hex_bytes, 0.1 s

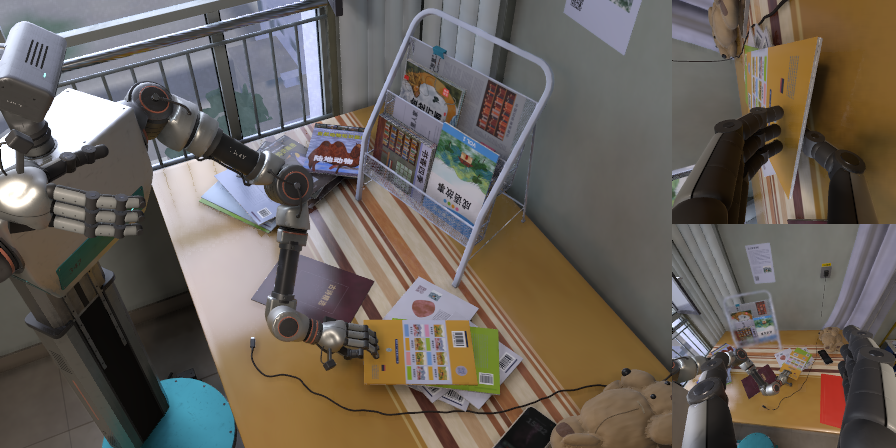R -327 587 648, 81 33 49, 51 3 -86, 126, tips 0 -75 145, 23 74 147, 0 74 147, -23 74 147. L 26 1402 899, 88 48 -2, -48 88 1, 14, tips 0 21 145, 23 -10 147, 0 -11 146, -23 -7 146. Base. Camera 1444, -3 72 69, 100 4 0

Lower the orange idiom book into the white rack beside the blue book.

8008008008008008000008008008008008008008008008008008008008037FD7F780B8027F8EC3800800800800812801800813800800800800800800800
